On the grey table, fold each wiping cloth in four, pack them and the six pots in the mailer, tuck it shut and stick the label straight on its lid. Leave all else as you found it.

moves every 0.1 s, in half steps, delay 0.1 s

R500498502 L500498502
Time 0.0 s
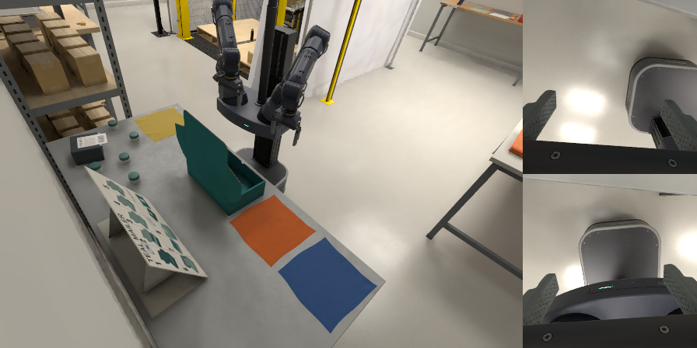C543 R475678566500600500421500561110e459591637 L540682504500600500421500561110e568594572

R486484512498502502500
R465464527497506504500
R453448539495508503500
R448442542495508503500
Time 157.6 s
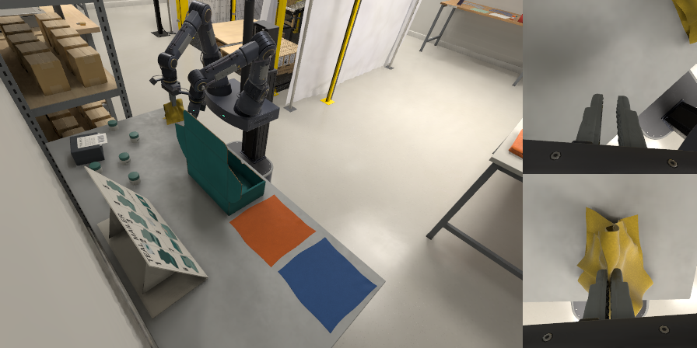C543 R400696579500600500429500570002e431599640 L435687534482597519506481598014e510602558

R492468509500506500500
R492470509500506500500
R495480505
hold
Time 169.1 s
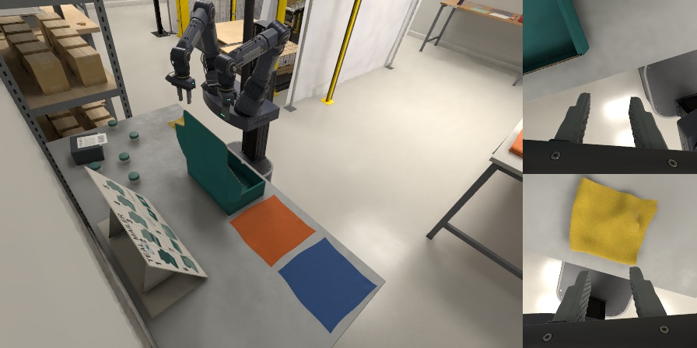C543 R418685571500600500409500540040e436597641 L473669518500600500471500596040e524595576

R486492498500468500500 L461508516500534502500
R486492498500468500500 L463508516500534502500
R486492498498468500500 L463508516500534500500
R487492496498468500500 L461508516498534500500
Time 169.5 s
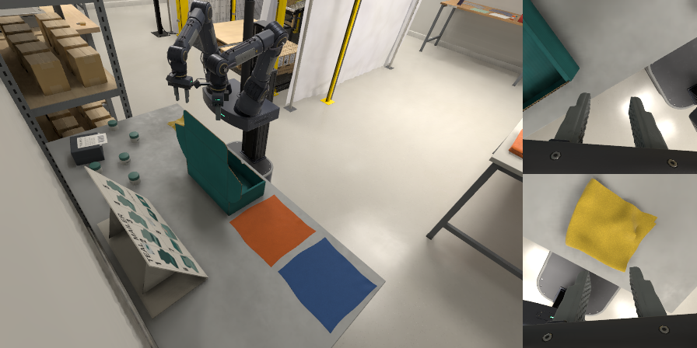C543 R415684570500600500402500518040e432598641 L465671521500600500495500600040e522596573

R486492498500468500500 L461508516498534500500
R488494498500470502500 L463508514500534500500
R489494496500468502500e495504495 L461508516500534500500
R487492496500468500500 L461508516500534500500
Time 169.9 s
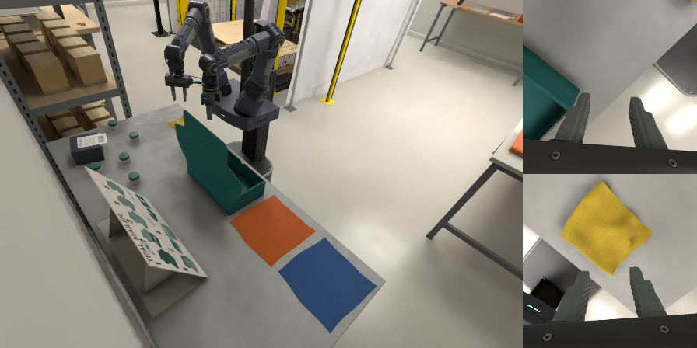C543 R412683568500600500400500495040e429598641 L457673524500600500520500598040e519597570

R486492498500468500500 L461508516500534502500
R486492498500470500500 L461508516500532502500
R488492498500470500500 L463508516500532500500
R486492498500468500500 L463508516500534500500
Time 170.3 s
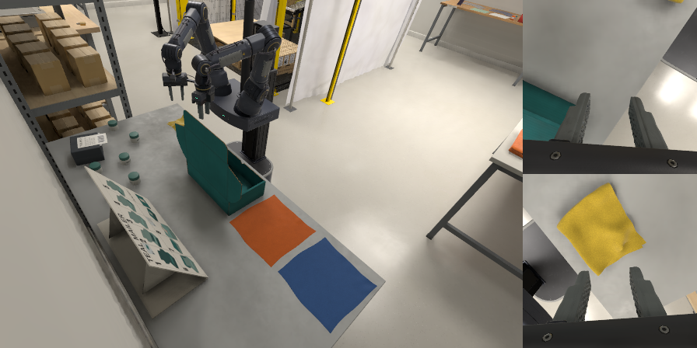C543 R409681567500600500404500472040e427599640 L448675526500600500543500590040e515598566

R486492498500468500500 L461508514500534500500
R488492498500468500500 L463508514500534500500
R489494496500468500500 L461508516500534500500
R487492496500468500500 L461508516500534500500
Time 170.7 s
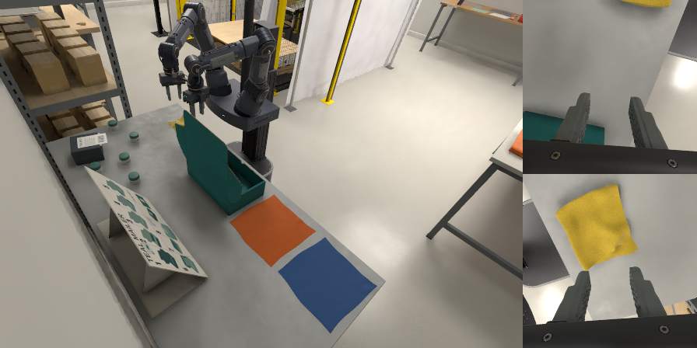C543 R407680566500600500413500450040e424600640 L440677529500600500565500576040e510600562

R486494498500472500500 L465508514500532502500e479512478
R492496499500482500500 L478504510500520502500e490510484
hold
R502498502
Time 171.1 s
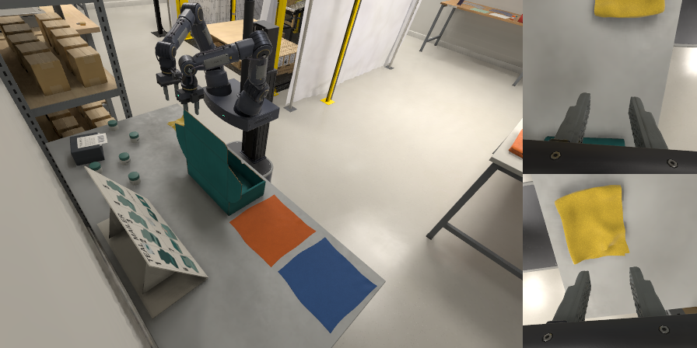C543 R404679565500600500423500436040e421601639 L434679531500600500577500563040e506602558

hold
hold
B500502500
B500507500
B500513500
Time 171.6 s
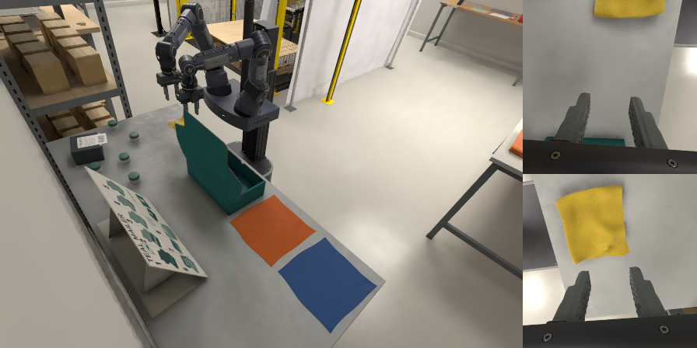C543 R404679565500600500423500437040e421601639 L434679531500600500577500563040e506602558

B500518500
B500523500
B500528500
B500533500
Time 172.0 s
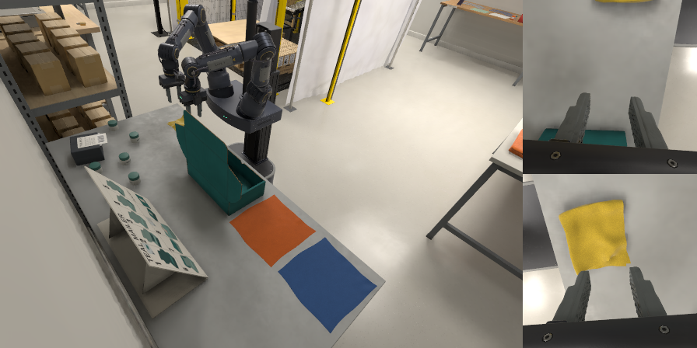C543 R409679560500600500423500437040e426601634 L439679526500600500577500564040e511602553

B500537500
B500542500
B500547500
B500551500
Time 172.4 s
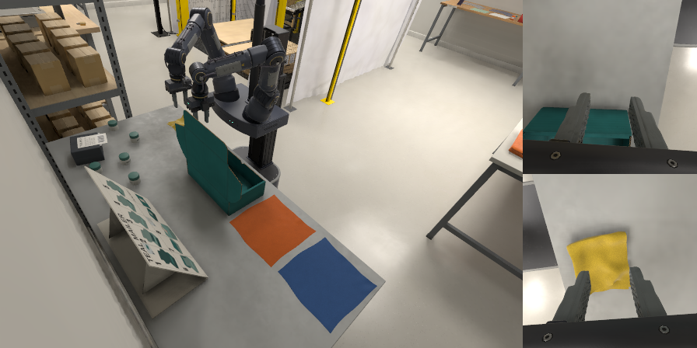C543 R419679549500600500423500437040e436601623 L449679514500600500577500564040e521602542

B500554500
B500559500
B500561500
B501565500
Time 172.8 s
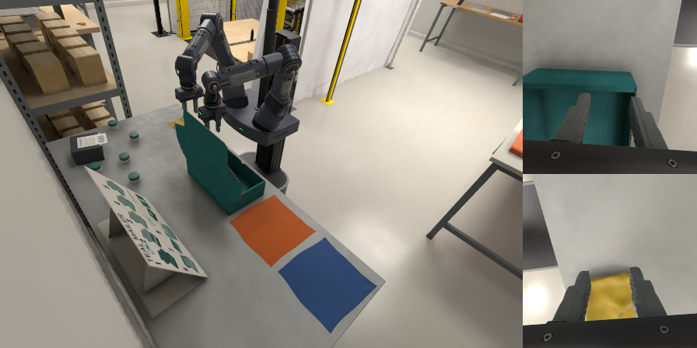C543 R435679532500600500423500437040e451601606 L465679498500600500577500564040e536602525

B501568500
B500569500
B500571500
B500575500
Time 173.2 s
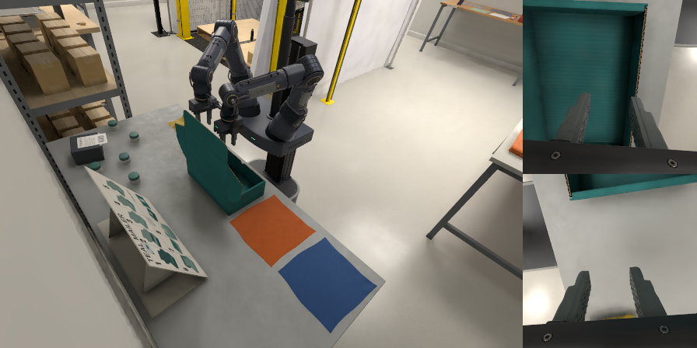C543 R453679511500600500423500437040e470601585 L483679476500600501577500564040e555602504

B500575501
B500575501
B500578500
B500576500
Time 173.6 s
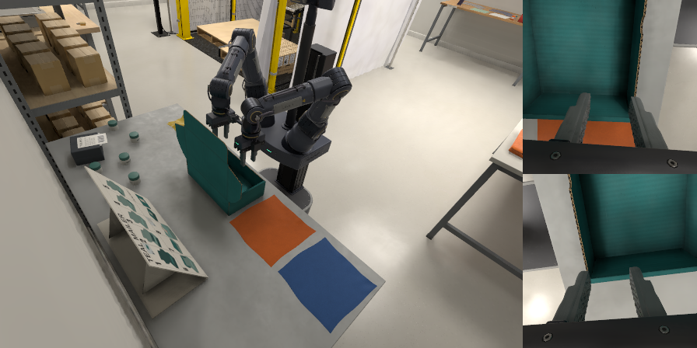C543 R475679487500600500423500437040e492601561 L505679453500600500577500564040e577602480

B500576500
B500577500
B500575500
B500575500
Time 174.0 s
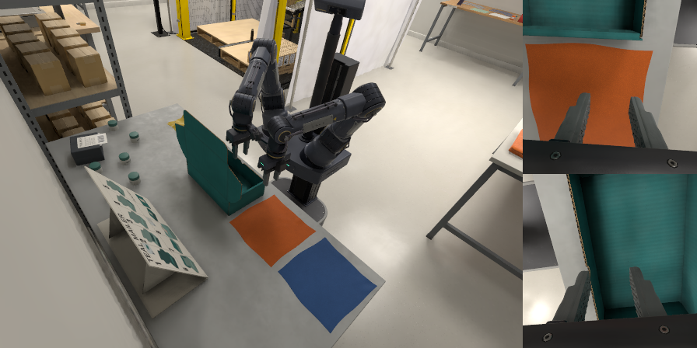C543 R497679463500600500423500437040e514601537 L527679429500600500577500564040e598602456

B500575500
B500573500
B500569500
B501568500
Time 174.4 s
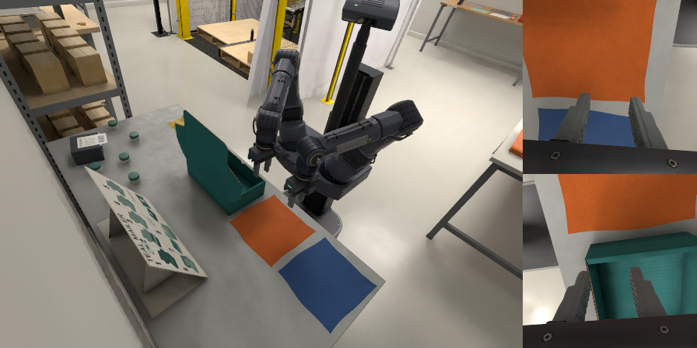C543 R518679440500600501423500436040e534601514 L548679406500600501577500564040e619602434

B501563501
B500563500
B500558500
B500553500
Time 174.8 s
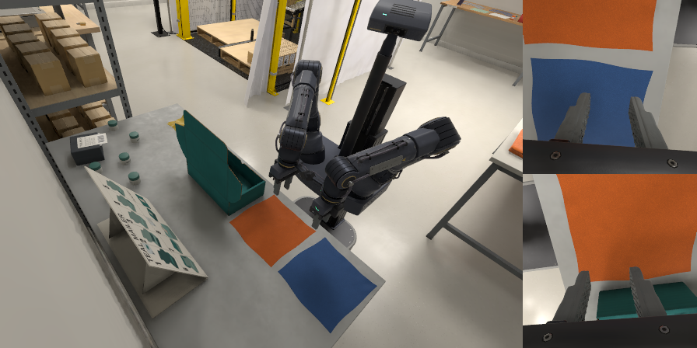C543 R536679419500600500423500437040e553601494 L566679385500600500577500564040e638602413

B500551500
B500546500
B500543500
B500537500
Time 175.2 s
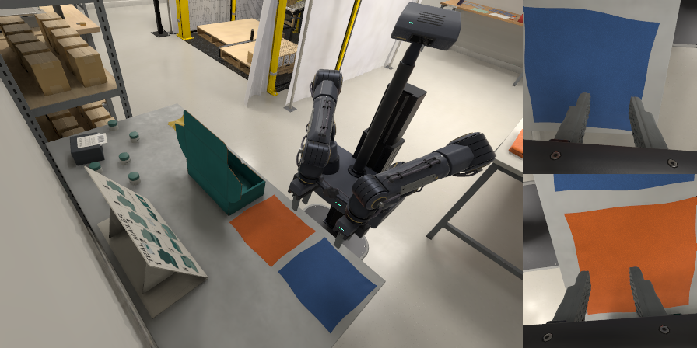C543 R551679404500600500423500437040e567601478 L581679370500600500577500564040e652602397

B500532500
B500527500
B500522500
B500517500
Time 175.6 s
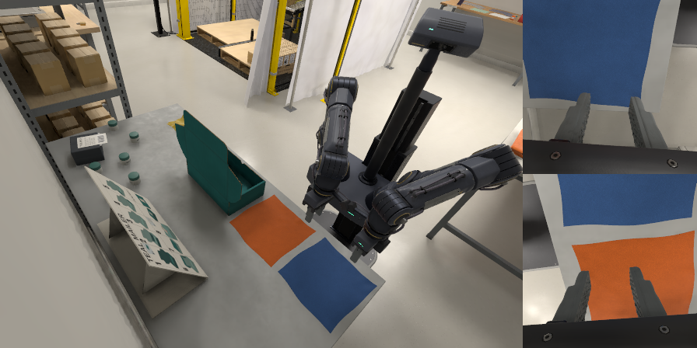C543 R560679393500600500423500436040e577601468 L590679359500600501577500564040e662602387

B500512500
B500506500
hold
hold
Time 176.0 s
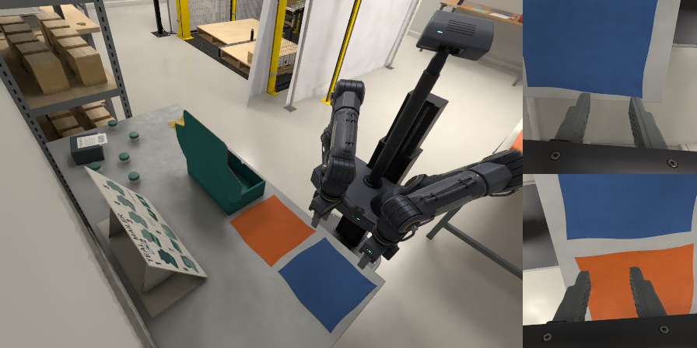C543 R564679389500600500423500436040e580601464 L594679355500600501577500564040e665602383

R496532489500500500489 L494532487500500500489
R494566477500502500500 L489564470500502500500
R491580472 L486578463
R492570476498502500500 L489570470498502500500
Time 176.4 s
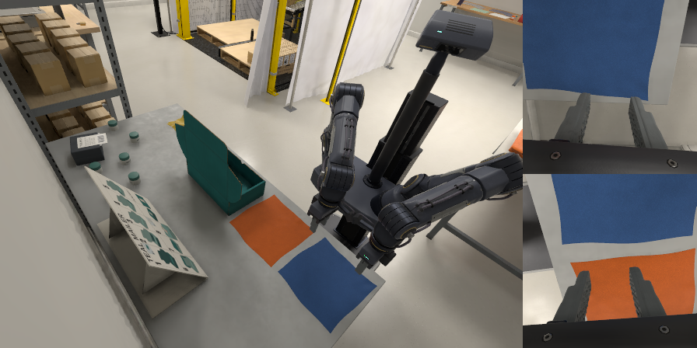C543 R563686387500600501422500437033e580604459 L593686352500600501578500563040e663605379

R493566479498502500500 L490564474
R495560483 L491560478498502500500
R496556487498502500500 L493554481
R496550489 L492550487500502502500
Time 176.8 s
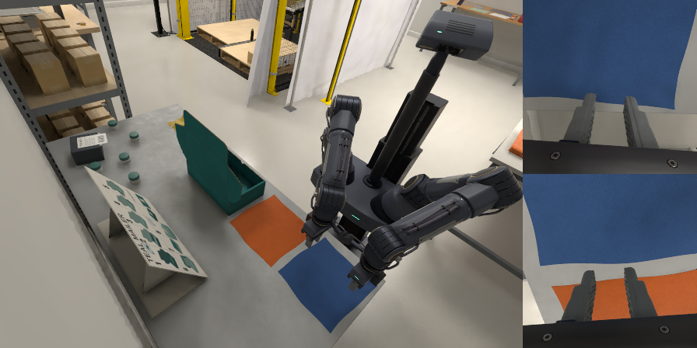C543 R562700382500600501422500438029e578610451 L590700346501600500578499562029e657610373

R495548491 L494548489
R497544493 L495544491
R498536498 L497536495
R498528500 L498530500
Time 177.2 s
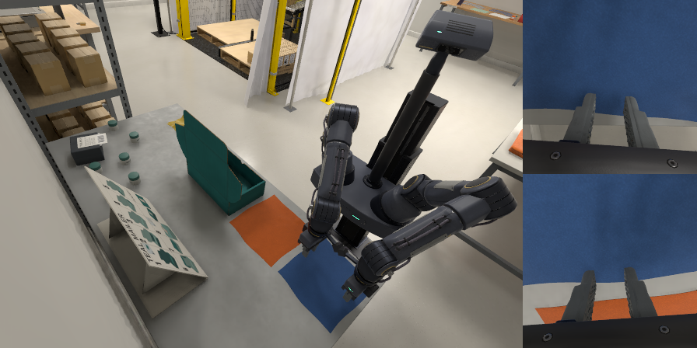C543 R561711379500600500421500438029e576615447 L589711343500600500579500561029e654615369

R500522502 L500524500
R500520502 L500520502
R500514502 L500514502
R500510502 L500510502
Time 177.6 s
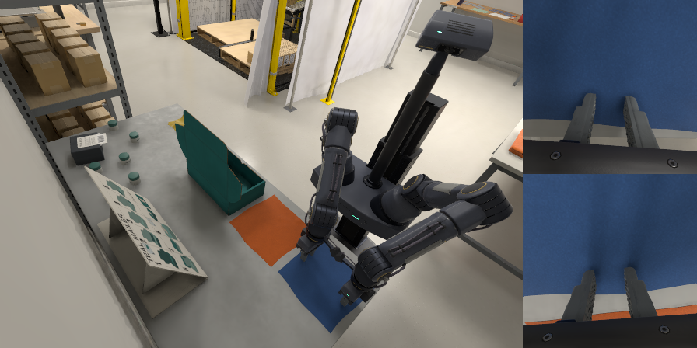C543 R561716379500600500421500438029e576617445 L589717342500600500579500561029e652617367

R502504502
R502504502
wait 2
R502504502500500500490 L502502502500500500490
R502504502500500500490 L502502502500500500490
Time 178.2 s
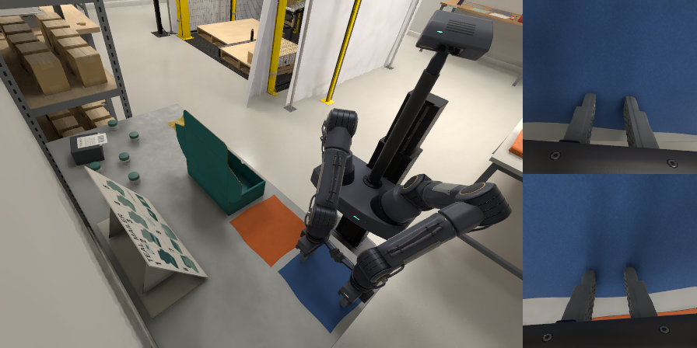C543 R560717379500600500421500438029e575617444 L589718342500600500579500561029e651618367

R502504502500500500490 L502502502500500500490
hold
hold
hold
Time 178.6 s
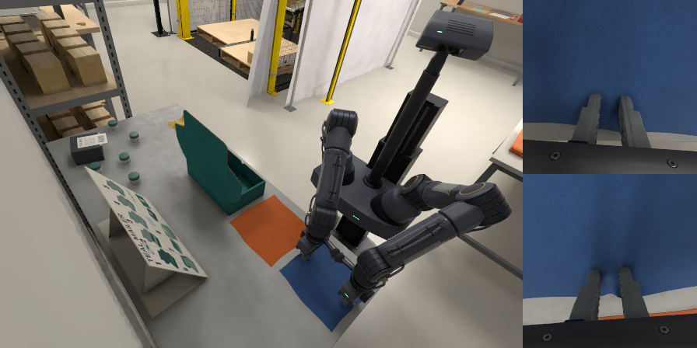C543 R561717379500600500421500438020e576617444 L589718342500600500579500561019e651618367

hold
hold
R500504502500500500492 L500502502500500500493
hold
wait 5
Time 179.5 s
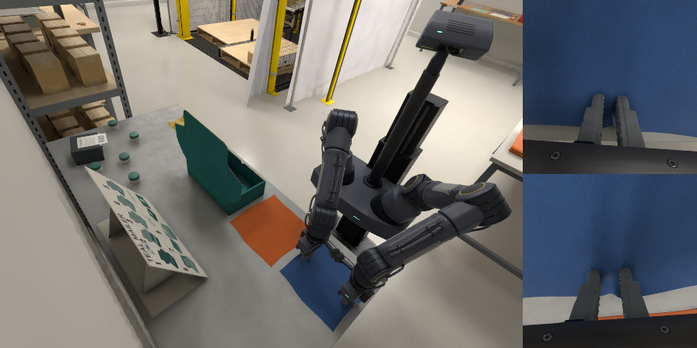C543 R561717379500600500421500438020e576618444 L589718342500600500579500561013e651618367

hold
hold
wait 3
R499504504500502500494 L502502502500500500494
R499504504500502500494 L502502502500500500494
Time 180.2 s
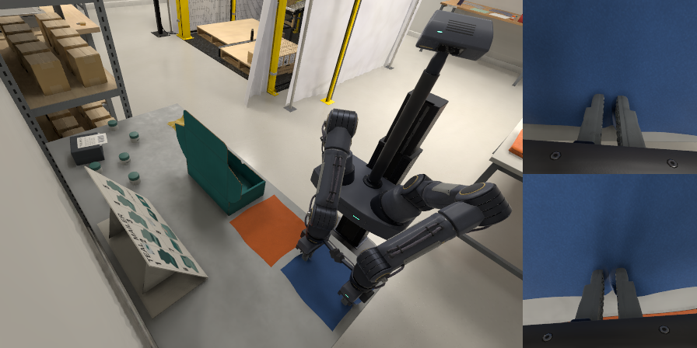C543 R561717379500600500421500438012e576618444 L589718342500600500579500561013e651618367

R499504504500500500494 L502502502500500500494
L502502502500500500495
R499504506500500500495
hold
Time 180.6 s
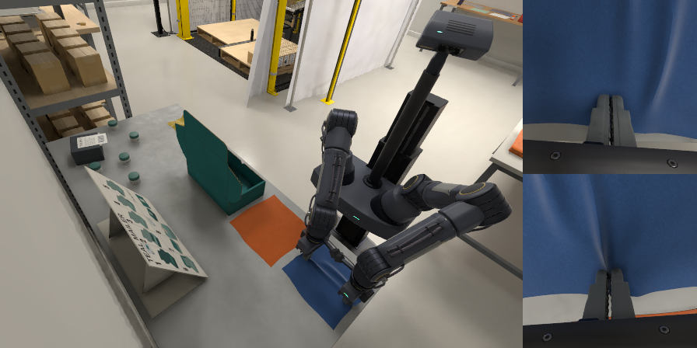C543 R561717379500600499421500439003e575617444 L588718342500600500579500561002e651618367

hold
hold
hold
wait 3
R499488504 L502486502
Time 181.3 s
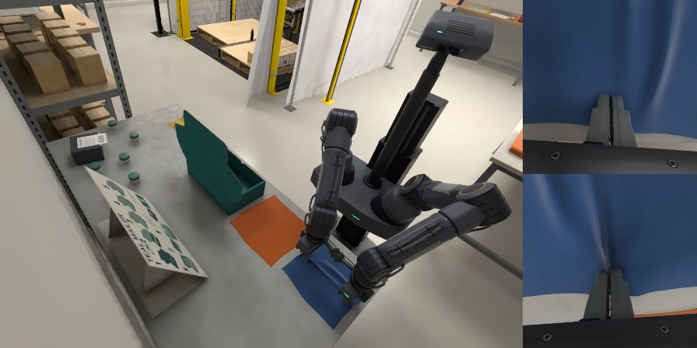C543 R561717379501600499421500439002e575617444 L588718342499600500579500561002e651618367

R500472502 L500472502
R498460500502500502500 L500460502
R498458500 L500458502
R496458499 L500460502
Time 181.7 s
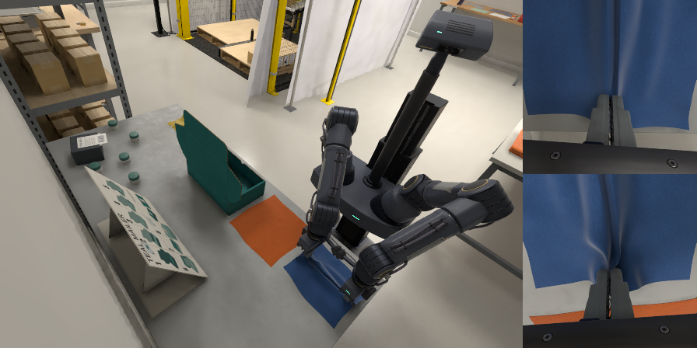C543 R560712378500600500421500439002e576616446 L588712343500600500579500561002e653616368

R496460499500498500500e507492507 L498460502500498500500
R496460497 L498460502
R494460497500498500500 L498460502498496500500
R493460495500496500500 L496460499
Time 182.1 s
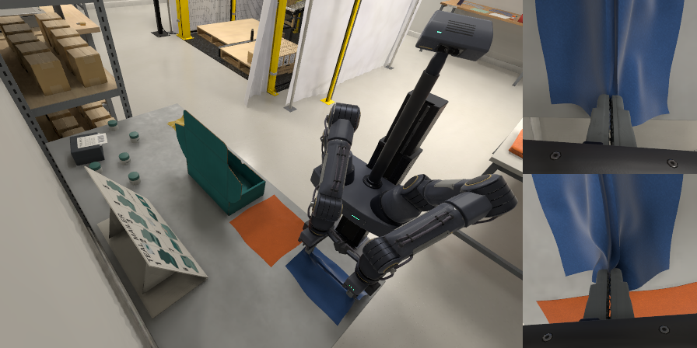C543 R560703377500600500422500438002e577614447 L588704342499600500578500562002e654614370

R493462495500496500500 L496462499500496498500
R491464492500496500500 L494462497
R489464492500496500500 L493462495500496500500
R487464492500496500500 L491462494500496500500
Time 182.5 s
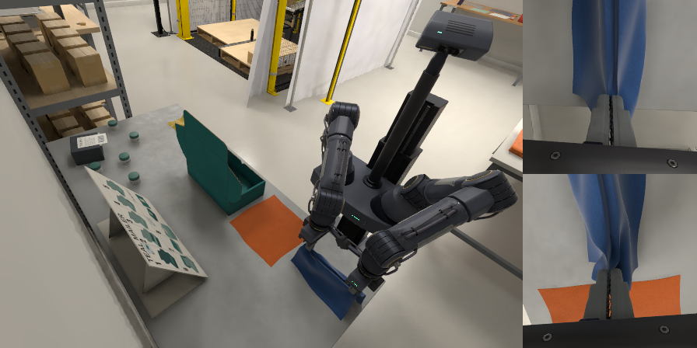C543 R558696376500600500424500435002e577613448 L587696341500600500577500564002e655612372

R487464492500496500500 L493462495500496500500
R485464491500496500500 L491462492500496500500
R487466492 L491464492500496500500
R491478494500498500500 L494478497
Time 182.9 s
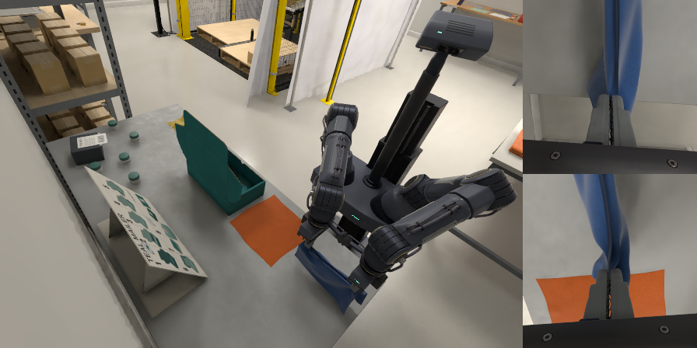C543 R555688373500600500426500433002e576614448 L585688339500600500575500567002e654611373

hold
hold
hold
hold
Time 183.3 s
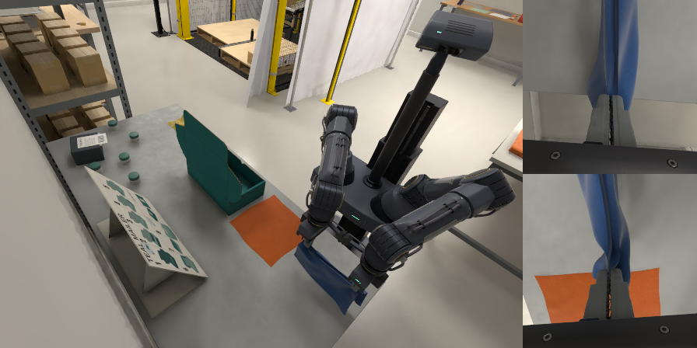C543 R554686372500600500426500433002e575615447 L584686339500600500574500567002e653611373

hold
L502498500
hold
hold
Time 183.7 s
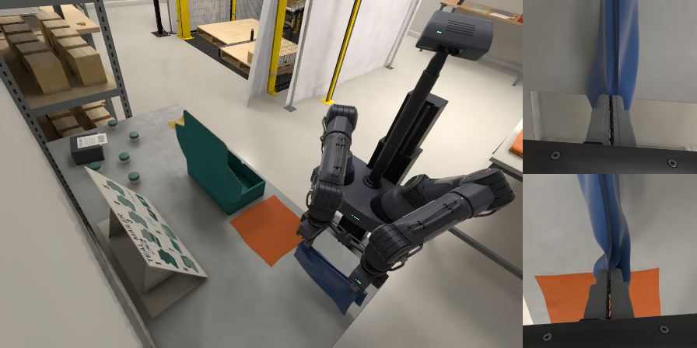C543 R554686372500600500426500433002e575615447 L585686339500600500574500567002e653611373

hold
hold
hold
hold
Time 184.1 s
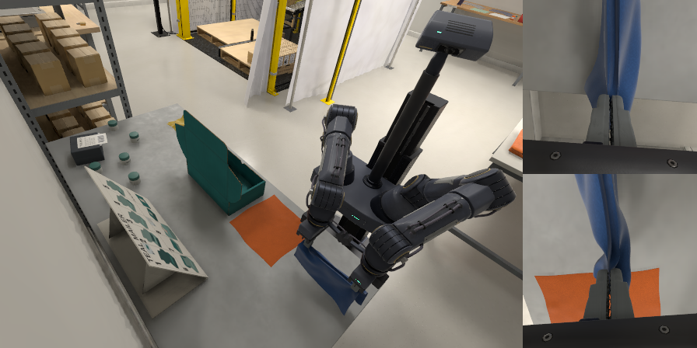C543 R554686372500600500426500433002e575615447 L585686339500600500574500567002e653611373

hold
hold
hold
hold
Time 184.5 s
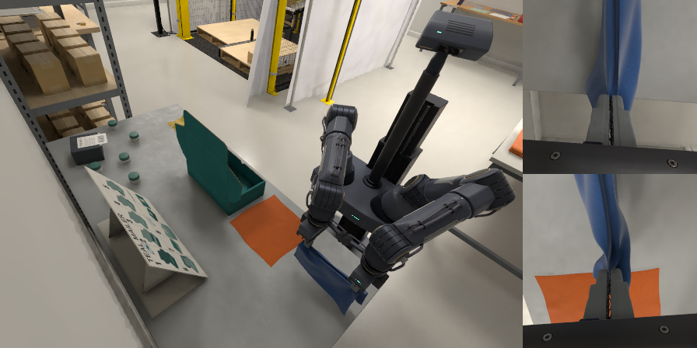C543 R554686372500600500426500433002e575615447 L585686339500600500574500567002e653611373

hold
hold
hold
hold
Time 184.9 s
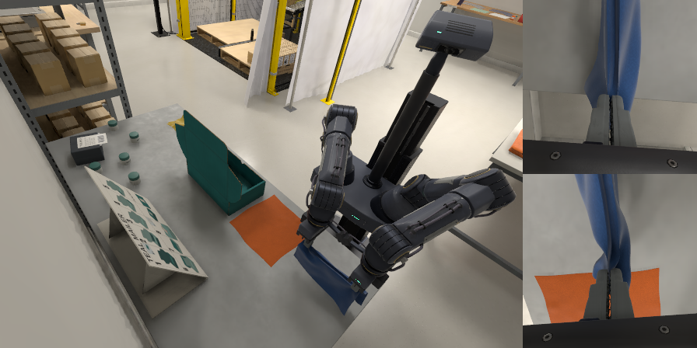C543 R554686372500600500426500433002e575615447 L585686339500600500574500567002e653611373

hold
hold
R501510504497500504500 L502510502495498503500
R501522504495500505500 L501522504493498505500
R503526507493500507500 L505526507493500507500
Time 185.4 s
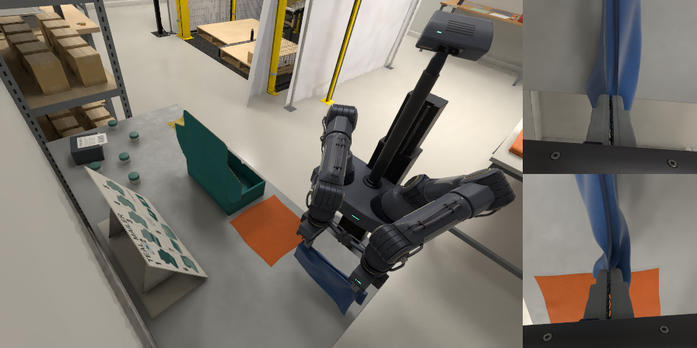C543 R554687372499600500426499433002e576615447 L585687339499600499574501567002e654611373

R503522507493500507500 L505522507495500507500
R508518512493500507500 L511518510495500507500
R514516514493500507500 L516516513493500505500
R521512520493500507500 L521512520493500507500
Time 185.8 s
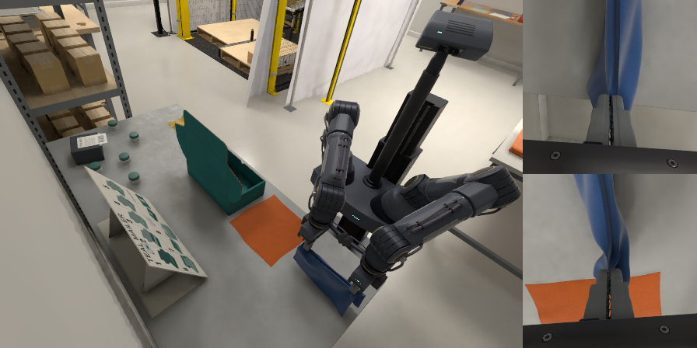C543 R555693373495600495426493433002e577612450 L586693340494600495574507567002e657609374

R522510524495500507500 L523510522493500507500
R524512524495500507500 L524512524495500507500
R522512524495500507500 L524512524495500505500
R523514522493500507500 L523514522493500507500
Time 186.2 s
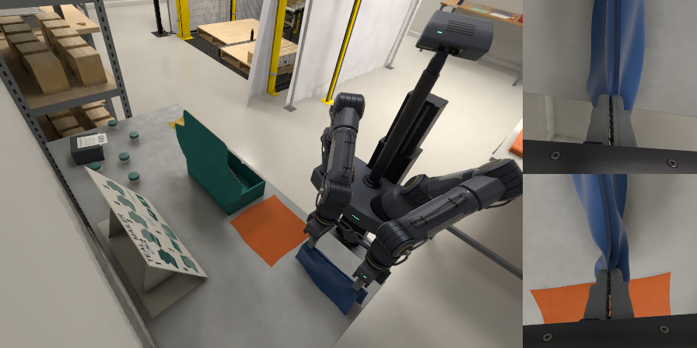C543 R560696377490599490427486433002e581607454 L590696344489599491573514567002e663606378

R523514522492500509500 L521514522490500509500
R521516522492500511500 L521516522490500511500
R521518522490500511500 L523516522490500511500
R521520522490500511500 L523518522490500511500
